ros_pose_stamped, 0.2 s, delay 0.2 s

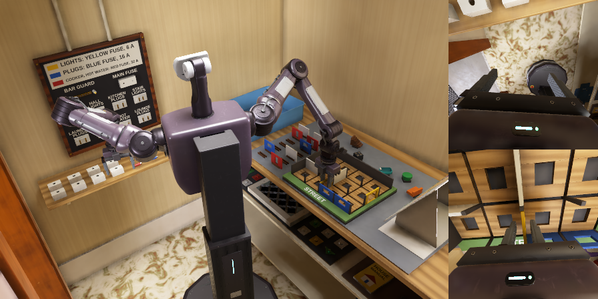R 75 -535 64, 0 0 -100, -96 -28 0, 29. L 443 351 151, 0 0 -100, 0 -100 0, 110. Base. Camera -1098 226 1189, 80 -20 -56, -30 -95 -8
right_pose: {position: {x: 0.0745, y: -0.5348, z: 0.0635}, orientation: {x: -0.801, y: 0.599, z: 0.000, w: 0.001}}
right_gripper: {position: 0.0290}
left_pose: {position: {x: 0.4432, y: 0.3507, z: 0.1508}, orientation: {x: 1.000, y: 0.000, z: -0.001, w: 0.000}}
left_gripper: {position: 0.1100}
base: {forward: 0.0000, left: 0.0000, turn_left: 0.000}

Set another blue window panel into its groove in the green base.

right_pose: {position: {x: 0.0784, y: -0.5344, z: 0.1016}, orientation: {x: -0.803, y: 0.596, z: 0.001, w: 0.001}}
left_pose: {position: {x: 0.4431, y: 0.3506, z: 0.1509}, orientation: {x: 1.000, y: 0.000, z: 0.000, w: 0.001}}
base: {forward: 0.0000, left: -0.0001, turn_left: 0.000}
